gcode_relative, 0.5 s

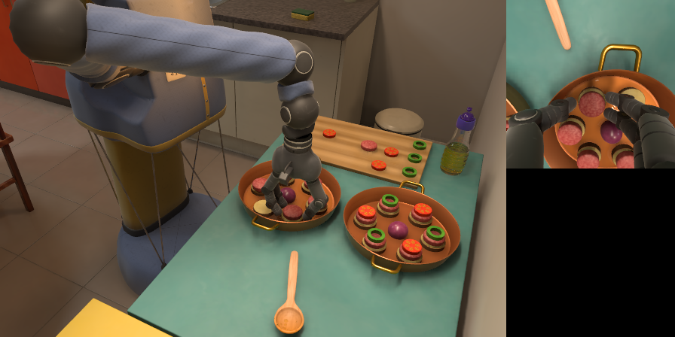R 716 -219 37, 0 0 -100, -98 -18 0, 47, tips 0 -36 177, 15 34 178, -15 34 178. Base. Camera 1136 -894 729, -51 63 -59, 78 62 0

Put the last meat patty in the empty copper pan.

G91 G1 X-0.3 Y16.2 Z49.6 A0.2 B0.0 C-2.8 S47.2
M100 (index) 0.0 1.1 0.0
